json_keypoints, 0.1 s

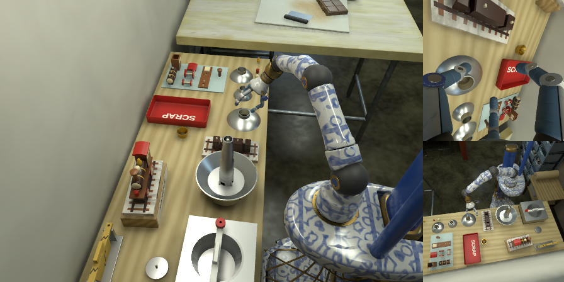R 428 -494 183, 55 16 -82, 82 -29 49, 89, tips 0 -53 146, 45 26 146, -45 27 146. Base. Camera 391 683 1212, 11 -66 -74, -99 -15 -1
{"arm": {"points": [362.5, -512.8, 281.3, 383.0, -477.9, 155.8, 472.8, -509.4, 209.2], "thumb": [0.0, -52.6, 146.4], "index": [45.4, 26.5, 146.1], "middle": [-45.3, 26.6, 146.1]}, "base": [0.0, 0.0, 0.000]}

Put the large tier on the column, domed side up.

{"arm": {"points": [350.3, -538.5, 236.3, 386.5, -506.1, 113.7, 465.9, -551.1, 174.1], "thumb": [0.0, -52.8, 146.4], "index": [45.7, 26.6, 146.1], "middle": [-45.5, 26.8, 146.1]}, "base": [0.0, -0.1, 0.000]}
